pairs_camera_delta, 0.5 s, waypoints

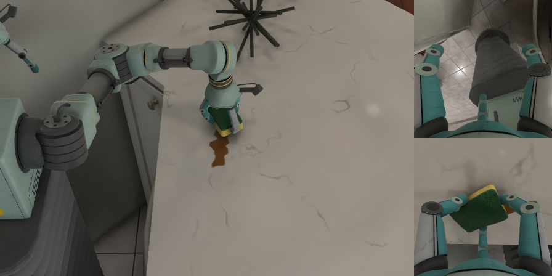R 53 -51 1852, 12 61 78, -56 69 -45, 63, tips 0 -40 147, 33 20 147, -34 19 147. L -501 -168 1682, 7 65 76, 100 -2 -7, 142, tips 0 82 147, 71 -41 147, -71 -41 147. Camera 1424, -7 -64 -76

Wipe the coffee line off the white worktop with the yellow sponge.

R: position x=-17 y=+1 z=+2 rotation rx=-0.3 ry=-0.3 rz=+0.3 grip=-15 thumb thumb_x=+0 thumb_y=+4 thumb_z=+0 index index_x=-4 index_y=-2 index_z=-1 middle middle_x=+4 middle_y=-3 middle_z=-1 | L: position x=+1 y=+0 z=+0 rotation rx=+0.1 ry=+0.0 rz=-0.1
